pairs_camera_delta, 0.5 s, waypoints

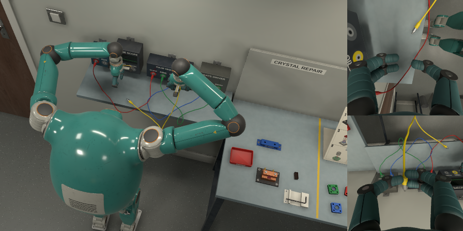R 29 -120 1669, 0 27 96, -97 -23 7, 3, tips 0 -11 128, 12 7 130, -12 9 131. L -278 -171 1895, -6 53 85, -19 83 -53, 23, tips 0 20 130, 12 -19 131, -12 -19 131. Base. Camera 1650, 6 -53 -85

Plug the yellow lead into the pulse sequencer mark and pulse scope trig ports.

R: position x=+0 y=+0 z=+0 grip=-3 thumb thumb_x=+0 thumb_y=+22 thumb_z=-17 index index_x=+0 index_y=-19 index_z=-13 middle middle_x=+0 middle_y=-21 middle_z=-13 | L: position x=+52 y=+56 z=+8 rotation rx=-1.6 ry=+14.0 rz=+22.4 grip=+1 thumb thumb_x=+0 thumb_y=+0 thumb_z=+0 index index_x=+0 index_y=+0 index_z=+0 middle middle_x=+0 middle_y=+0 middle_z=+0
